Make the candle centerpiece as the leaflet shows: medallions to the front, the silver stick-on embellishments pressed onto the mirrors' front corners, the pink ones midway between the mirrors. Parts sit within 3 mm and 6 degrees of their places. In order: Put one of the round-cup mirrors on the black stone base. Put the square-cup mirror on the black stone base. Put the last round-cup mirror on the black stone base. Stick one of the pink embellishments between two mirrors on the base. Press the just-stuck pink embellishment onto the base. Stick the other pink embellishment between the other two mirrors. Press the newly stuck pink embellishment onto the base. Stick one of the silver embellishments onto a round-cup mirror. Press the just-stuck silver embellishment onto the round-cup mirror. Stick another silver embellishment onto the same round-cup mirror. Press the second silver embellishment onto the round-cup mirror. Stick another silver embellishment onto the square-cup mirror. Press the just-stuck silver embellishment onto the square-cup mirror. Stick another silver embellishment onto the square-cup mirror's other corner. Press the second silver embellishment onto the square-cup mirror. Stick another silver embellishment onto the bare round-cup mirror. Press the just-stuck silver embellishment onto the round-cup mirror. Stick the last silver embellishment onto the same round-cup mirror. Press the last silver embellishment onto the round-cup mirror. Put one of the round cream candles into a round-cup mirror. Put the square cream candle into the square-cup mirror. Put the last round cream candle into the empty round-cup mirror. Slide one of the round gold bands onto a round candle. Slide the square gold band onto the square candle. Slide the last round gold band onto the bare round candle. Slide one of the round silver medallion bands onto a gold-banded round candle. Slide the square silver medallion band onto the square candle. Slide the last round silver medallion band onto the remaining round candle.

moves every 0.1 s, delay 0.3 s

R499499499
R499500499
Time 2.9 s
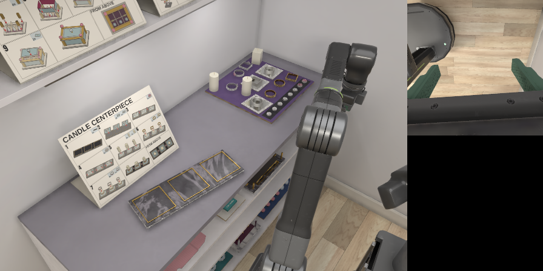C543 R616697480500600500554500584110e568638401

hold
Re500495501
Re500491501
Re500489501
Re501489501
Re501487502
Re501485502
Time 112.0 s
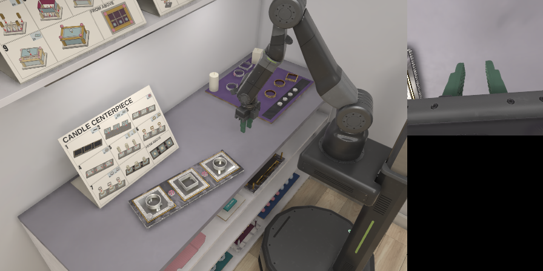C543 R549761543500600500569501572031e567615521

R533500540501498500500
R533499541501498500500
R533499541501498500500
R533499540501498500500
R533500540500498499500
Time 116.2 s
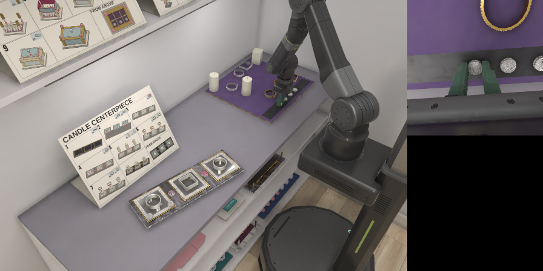C543 R593773598500600500562500578020e592627564

R473481466500502499500
R469488460500502500500
R468494458500502500500
R468497457500502500500
R467498457500502501500
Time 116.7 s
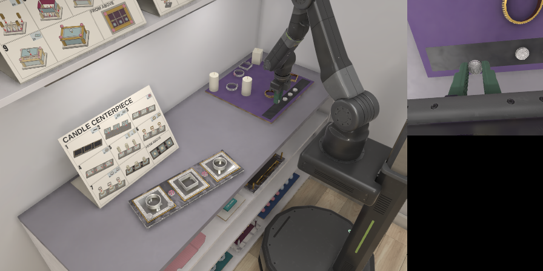C543 R585763588500600500564500577020e589619553

R468498457499502501500
R468498458499502501500
R467498458500502501500
R467499457500502500500
R468499457499502500500
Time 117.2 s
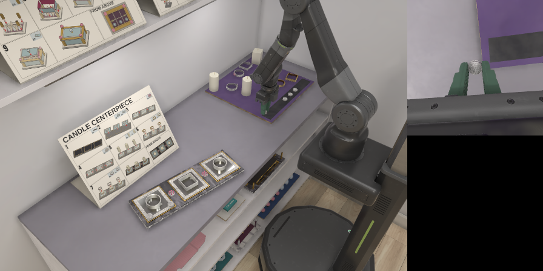C543 R567761565500600500567499575020e577615536

R468499458499503501500
R468498458499503501500
R468498458499502500500
R467499458500502500500
R467499458500503501500
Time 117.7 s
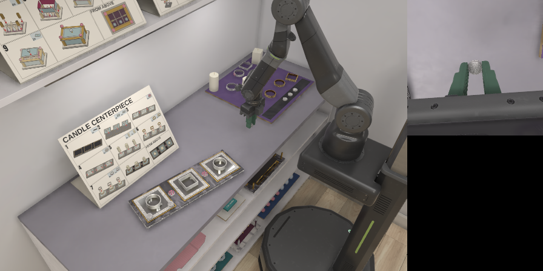C543 R547761539500600501570499571020e565614513

R467499458499503501500
R468498458499502500500
R468498458499502500500
R468499458499502501500
R468499459500502501500
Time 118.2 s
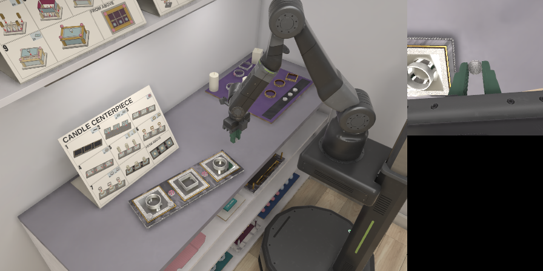C543 R531760518500600501573499568020e561616499

R468498459500502500500
R468498458499502500500
R468498458499502501500
R469498459500502501500
R468498459500502500500
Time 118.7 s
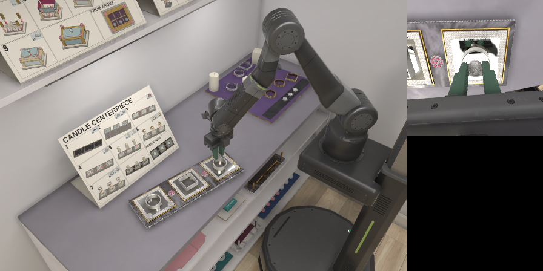C543 R511759492501600501576499565020e556621480

R468499459499502500500
R469500460499502501500
R470501462500502501500
R476504469
R486509480499501500500
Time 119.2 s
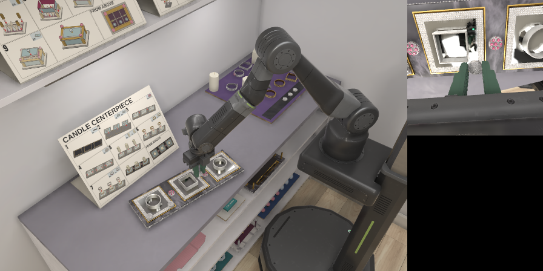C543 R493759469501600500579499562020e551630468

R494508490
R498503497
hold
hold
hold
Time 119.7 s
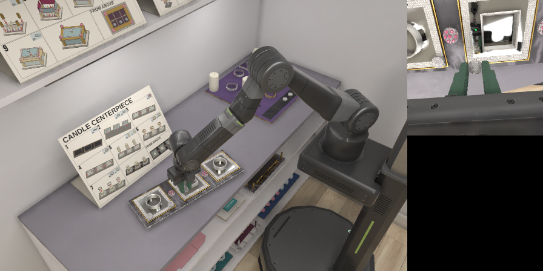C543 R483763456501600500580500560020e547637462

hold
hold
R502499501
hold
R502499501
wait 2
R501506500
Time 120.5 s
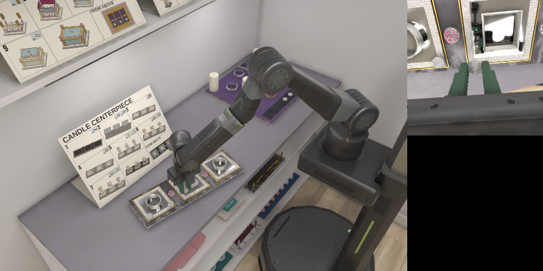C543 R483763456500600500580500560020e547636462

R501512499
R501514499
R501512500
R501509501
R501506501
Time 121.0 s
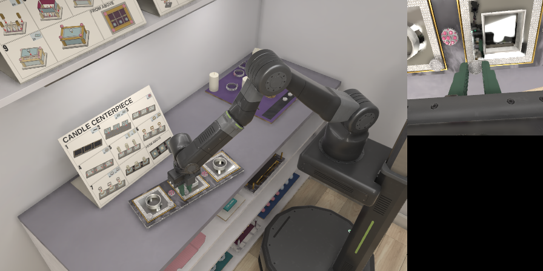C543 R484767456501600500580500560020e545639461

R501503500
R501502500
hold
hold
R501500500500500500511
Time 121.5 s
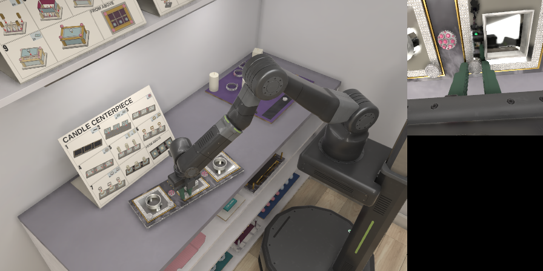C543 R483771456500600500580500560020e544642461

hold
hold
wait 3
R501495501
R501489500
R506489503
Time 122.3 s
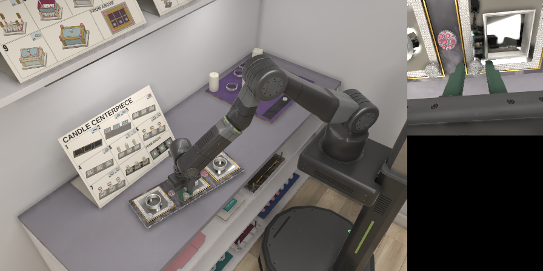C543 R483771456500600500580500560031e544642461

R514494509
R514499510
R507501505
R502503501
R500504500
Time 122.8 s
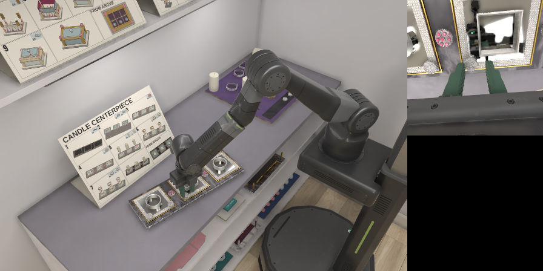C543 R487768459500600500580500560031e546637463

R501503500
R501503501
hold
hold
R501499501
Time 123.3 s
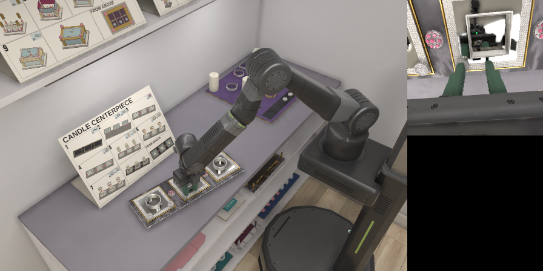C543 R488769459500600500580500560031e546638463

R501494501
R502486503
R506479507
R515477518500499500500
R524479529
R529486536500498500500
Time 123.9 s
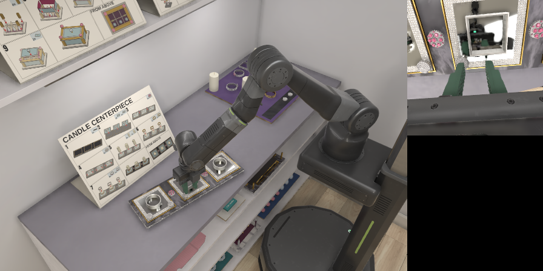C543 R489764461500600500580500560031e548634464

R531492539
R533497541501498500500
R533499541501498500500
R533500541500498500500
R533501541500498500500
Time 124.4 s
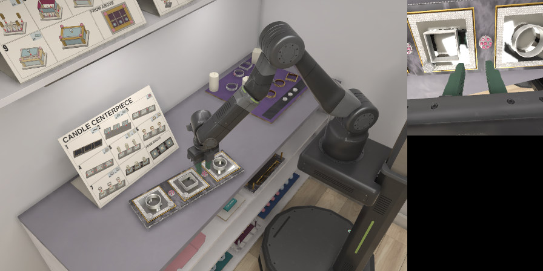C543 R504757481500600500578500563031e556622476

R533501541
R533501541501498499500
R533501541501497500500
R533501541500498500500
R533501541500498500500
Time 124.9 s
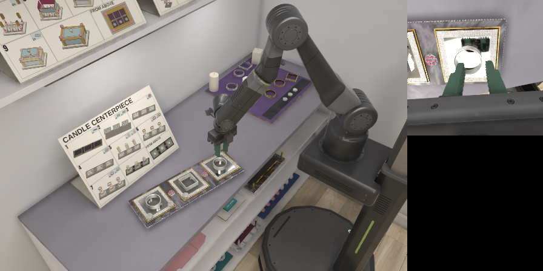C543 R520758501500600500576500565031e559617486

R532500541501498500500
R533500541501498499500
R533501541500498499500
R533501541500498500500
R532501541501498500500
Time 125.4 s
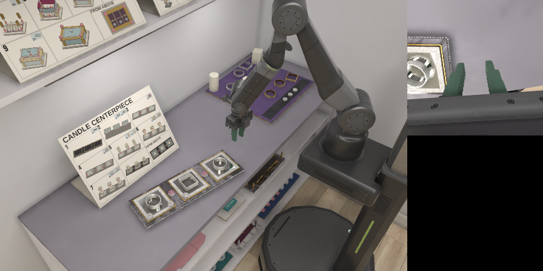C543 R539759527500600500573500569031e564613505

R532501541501498500500
R533501541501498500500
R533501541501497500500
R532501541
R532501541500498499500
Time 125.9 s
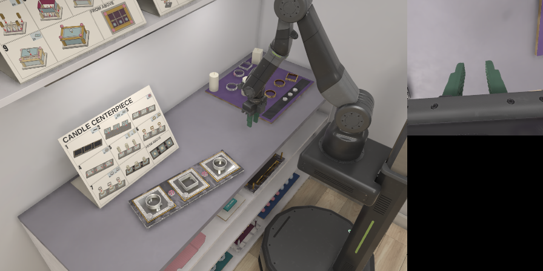C543 R555759547500600500570500571031e570613520

R532501541500498499500
R532501541501498500500
R532501541501498500500
R532500541501498500500
R532500541501498499500
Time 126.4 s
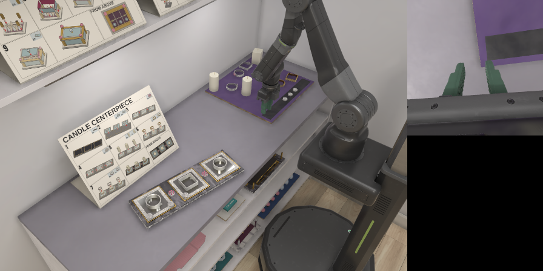C543 R572760570500600499567501574031e580614538

R532501541501498499500
R532502540
R530503539500499500500
R527505535500498500500
R520508524
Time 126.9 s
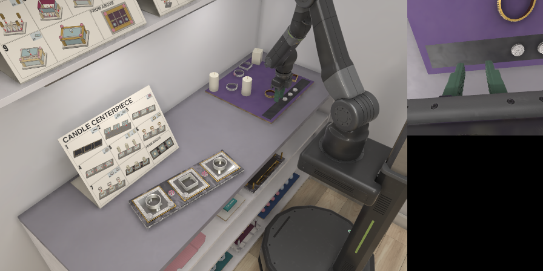C543 R592761596500600500564500577031e595619557

R511510513
R504506505
hold
hold
hold
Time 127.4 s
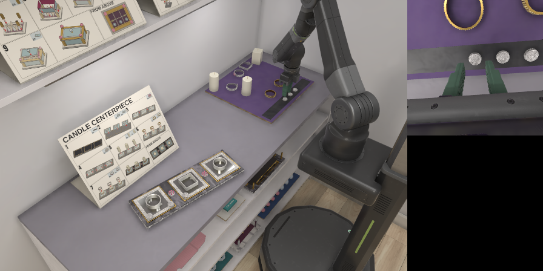C543 R601765608500600499563501578031e601624565

hold
hold
R499499498
R499499497
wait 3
R500506499
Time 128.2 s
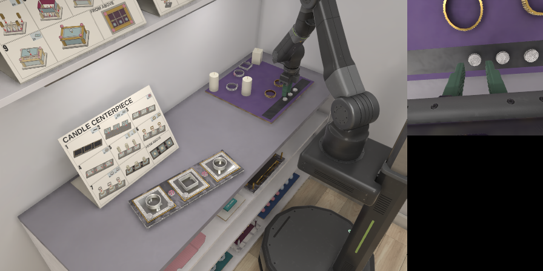C543 R600765607500600500563500578031e601624565

R500512499
R500514498
R501513498
R501510499
R501507499
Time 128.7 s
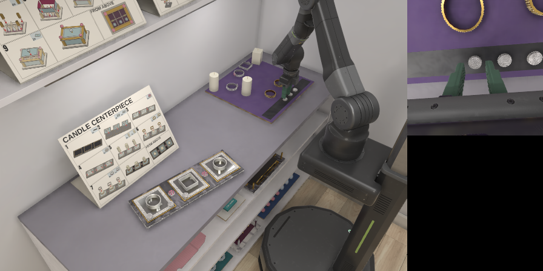C543 R600769607500600500563500578031e600626567

R500503498
hold
R500499499
hold
R500499499501500500479
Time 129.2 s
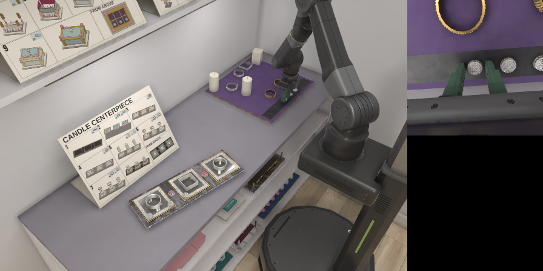C543 R601774607500600500563500578031e599630570

hold
hold
hold
hold
hold
hold
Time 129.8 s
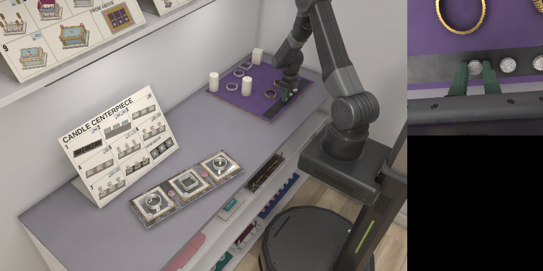C543 R601773607500600501563500578020e599630570

hold
R500497499
R499488498
R497479494
R488476481
R478478468499501500500
R471484460499502499500
R469491457500502500500
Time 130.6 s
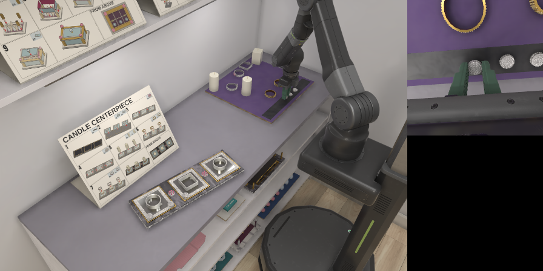C543 R600769606500600501563500578020e599626567

R468496456500502500500
R469497455500502500500
R468498455500502501500
R468498455499503501500
R468498456499503501500
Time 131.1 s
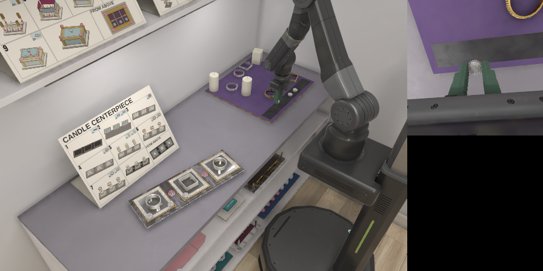C543 R583761583501600501565499576020e586616547

R468499456500502501500
R469499455500502500500
R468498456499503500500
R468498456499503501500
R468499456500502501500
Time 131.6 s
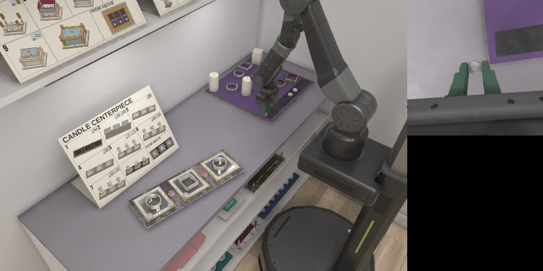C543 R565761558501600501569499573020e574614529

R469499456500502501500
R468499456499503501500
R468499456499503500500
R468499456499502500500
R468498456499502501500
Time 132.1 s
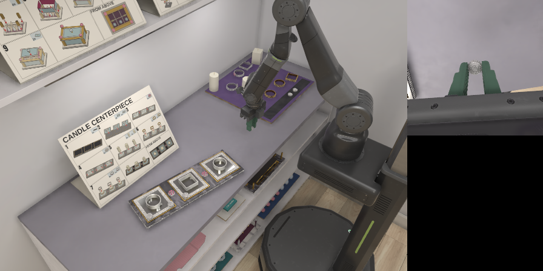C543 R549760536500600501572499569020e566613513

R468498456499503501500
R468498456500503500500
R468499457500502500500
R469499457499502500500
R469498457499502500500
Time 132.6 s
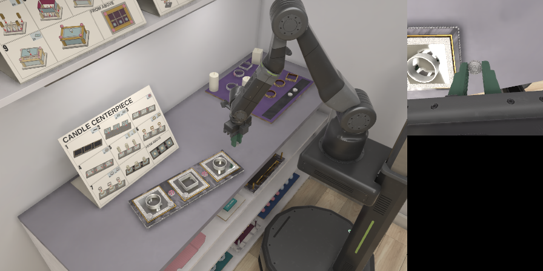C543 R532760512500600501576499566020e561615494

R468498457499502501500
R469499457499502501500
R471501459500502501500
R473503462500502500500
R481506473
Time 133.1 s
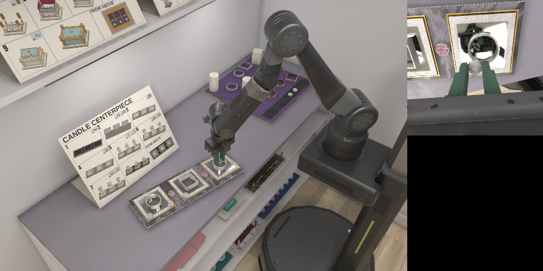C543 R512759485500600501579499562020e557621476

R489509485
R496506494
hold
R501499500
hold
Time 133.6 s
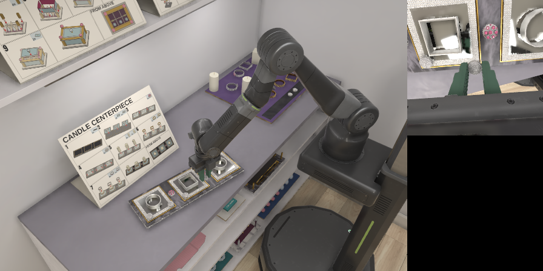C543 R501763469501600501580499560020e553627468

hold
hold
R502499502
hold
R502499501
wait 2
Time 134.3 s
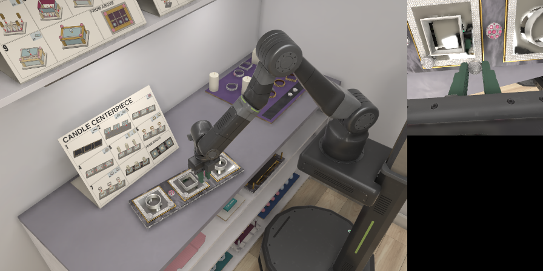C543 R501763469501600501580499560020e553627468

R501506501
R500512501
R500514501
R501512501
R502509500
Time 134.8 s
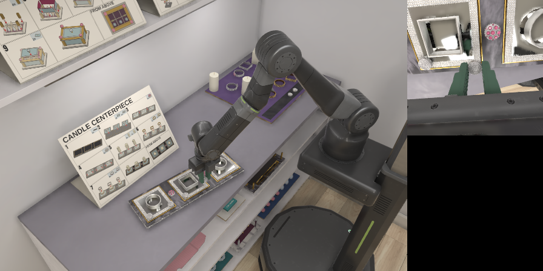C543 R501765470501600501580499560020e551629468

R501507500
R501504500500500501500
R501502500
hold
hold
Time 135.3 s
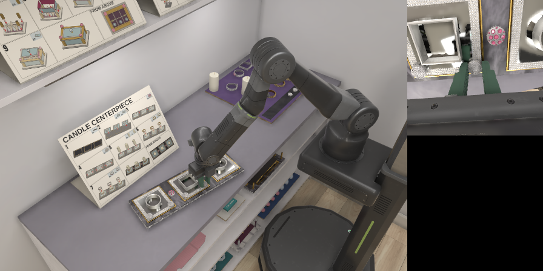C543 R501771470500600501580500560020e549632467

R501499500
hold
hold
hold
R501499500500500500511
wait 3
R501497501
R501492501
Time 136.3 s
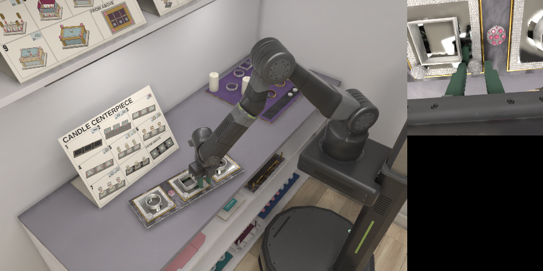C543 R501771470500600501580500560031e549632467

R504489503
R512493508
R515499511
R509502507
R503503502
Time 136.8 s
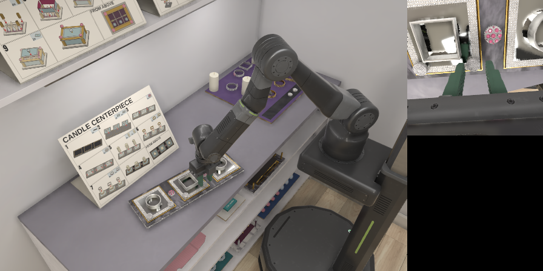C543 R503768471500600501580500560031e551629468

R501504500
R501504500
hold
R501503500
hold
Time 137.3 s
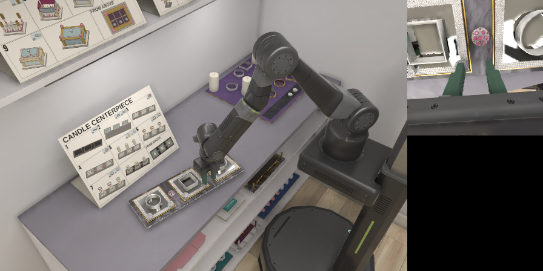C543 R505769473500600500580500560031e551629469

hold
R501500500
R501495501
R505489505
R510485512
R518487524500499500500
R525490534
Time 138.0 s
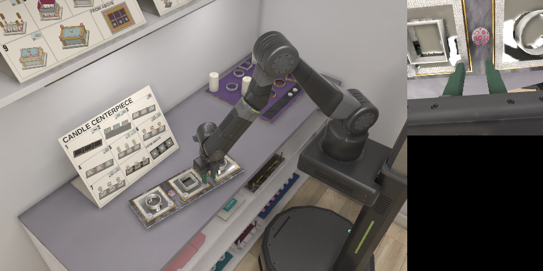C543 R505767473500600500580500560031e551629469

R529494539500499500500
R531497541500498500500
R532498542500498500500
R532499542500498500500
R531499542500498500500
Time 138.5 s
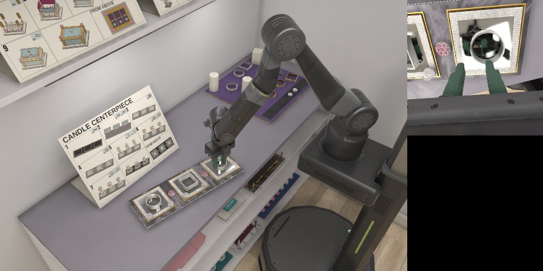C543 R517762490500600500579500562031e556621478

R531499542501498500500
R532499542501498500500
R532499542500497500500
R531499542
R531499542501498499500
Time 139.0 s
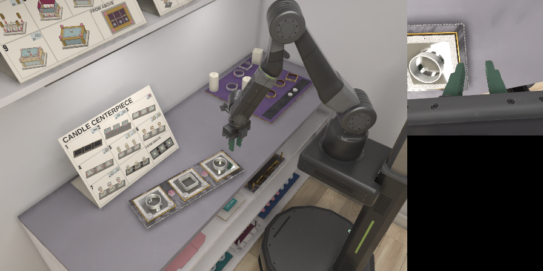C543 R536762516500600500576500565031e561616498

R532500542501497499500
R531500542
R532499542501498500500
R532499542501497500500
R531499542
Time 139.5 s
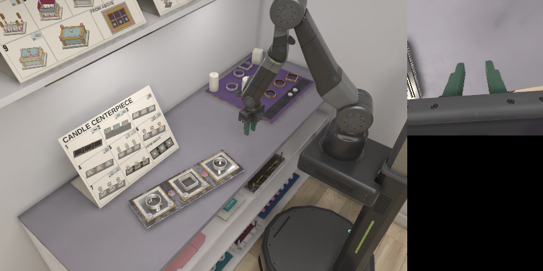C543 R553762539500600500573500569031e566615517

R530499542500498500500
R531499542500497500500
R531500542501498499500
R531500542501498499500
R531499542501498500500
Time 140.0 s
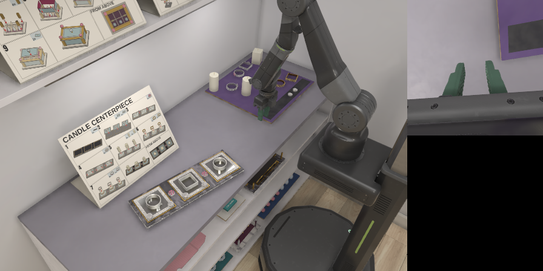C543 R568762560499600499570501572031e575614532

R531499542501498500500
R531499542501498499500
R530499542501498499500
R530499541500498500500
R531500541500498500500
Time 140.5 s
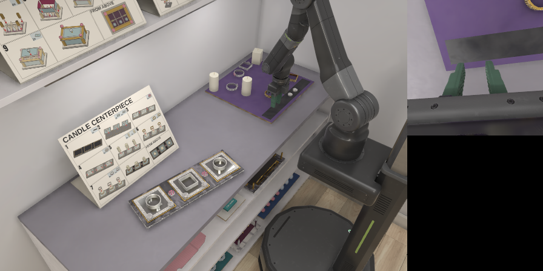C543 R585762584499600500567501575031e588616549

R531501541501498499500
R529501539501498499500
R526503535
R519507525501499500500
R511509513
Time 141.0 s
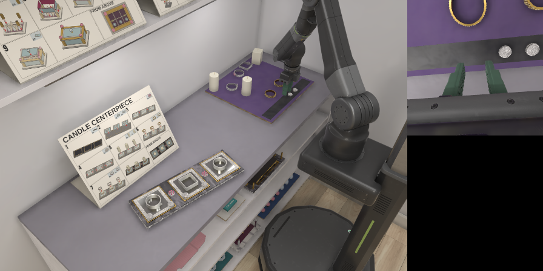C543 R603762610500600500563500577031e603623565

R504506504
hold
hold
hold
hold
